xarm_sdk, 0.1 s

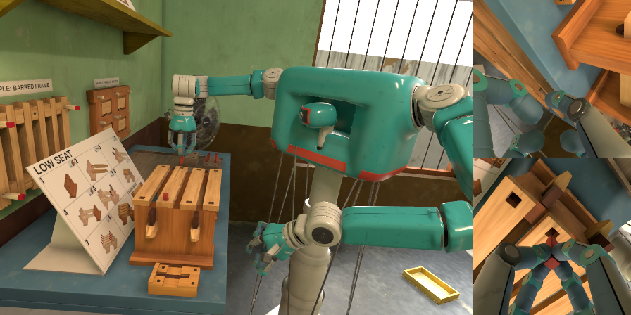R 421 -302 226, 0 1 -100, -77 63 1, 6, tips 0 -9 122, 9 0 122, 0 10 122, -10 0 122. L 432 69 79, 20 -71 -68, 81 -27 52, 6, tips 0 0 123, 19 0 91, 0 -19 91, -19 0 91. Base. Camera 866 456 505, -64 -70 -31, -76 65 10
right.set_servo_cartesian([420.7, -301.5, 226.2, 179.7, 0.7, -129.3])
right.set_gripper_position(38)
right.move_thumb(0.0, -9.4, 121.8)
right.move_index(9.1, 0.0, 122.2)
right.move_middle(0.0, 9.7, 122.2)
right.move_ring(-9.9, 0.0, 122.0)
left.set_servo_cartesian([432.2, 69.4, 79.0, 142.6, 31.2, 50.1])
left.set_gripper_position(40)
left.move_thumb(0.0, 0.2, 123.1)
left.move_index(19.4, 0.0, 90.9)
left.move_middle(0.0, -19.1, 90.8)
left.move_ring(-19.4, 0.0, 90.9)
base.move(0.0, 0.0, 0.0)

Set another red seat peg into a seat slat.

right.set_servo_cartesian([420.5, -301.4, 225.4, 179.6, 0.7, -128.8])
right.set_gripper_position(0)
right.move_thumb(0.0, 7.1, 111.3)
right.move_index(-15.3, 0.0, 104.7)
right.move_middle(0.0, -14.8, 104.7)
right.move_ring(14.5, 0.0, 104.5)
left.set_gripper_position(38)
left.move_thumb(0.0, -0.1, 122.9)
left.move_index(18.7, 0.0, 91.6)
left.move_middle(0.0, -19.6, 91.2)
left.move_ring(-18.7, 0.0, 91.6)
base.move(0.0, -0.1, 0.0)
